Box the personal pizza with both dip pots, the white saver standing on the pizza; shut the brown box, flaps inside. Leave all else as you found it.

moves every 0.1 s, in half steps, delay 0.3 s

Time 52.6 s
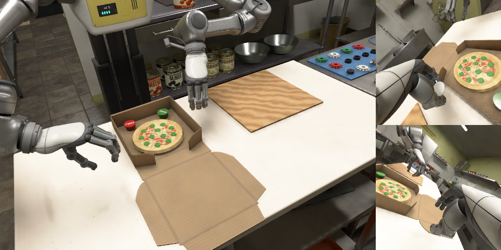C537 R443614374541591509588457519047t513519634i525583635m506582635r489583631e341573426 L499621441500600501495499600033t515474634i525425635m506425635r489424631e560582529

B504492500
B504493500
B503494500
B503496500
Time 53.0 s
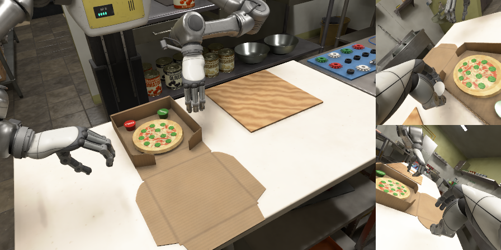C537 R440614370542591509588457519047t513519634i525583635m506582635r489583631e339573422 L497621437500600501495499600033t515474634i525425635m506425635r489424631e558582525

B502497500
hold
hold
B501499500
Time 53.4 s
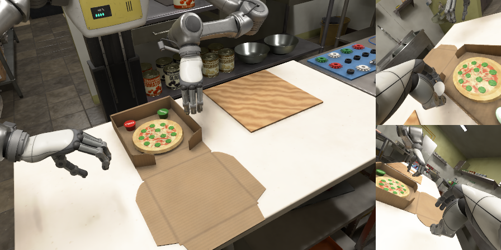C537 R439614369541591509588458519047t513519634i525583635m506582635r489583631e338573420 L496621435500600501495499600033t515474634i525425635m506425635r489424631e557582523

B502497500
B503495500
B503494500
B504492500
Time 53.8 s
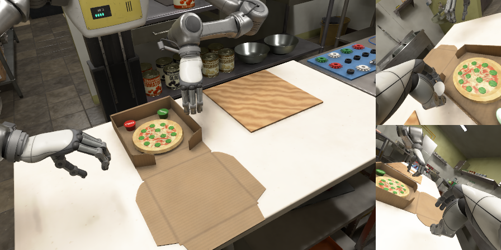C537 R439614368541591509588458519047t513519634i525583635m506582635r489583631e337573419 L496620435500600501495499600033t515474634i525425635m506425635r489424631e557582523

B505492500
B505491500
B505491500
B505491500
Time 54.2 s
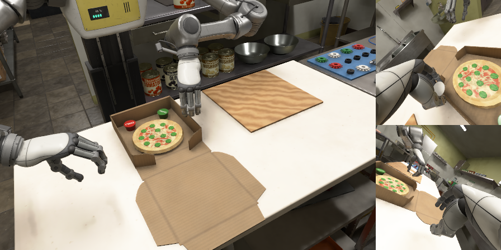C537 R437614365541591509588458519047t513519634i525583635m506582635r489583631e336573417 L494620432500600501495499600033t515474634i525425635m506425635r489424631e555582520

B505492500
B504492500
B504493500
B503494500
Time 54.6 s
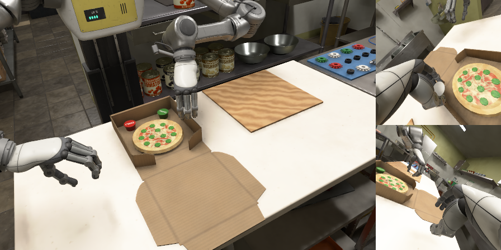C537 R435614362542591509588457519047t513519634i525583635m506582635r489583631e333573413 L491620428500600501495499600033t515474634i525425635m506425635r489424631e552582516

B502496500
hold
hold
hold
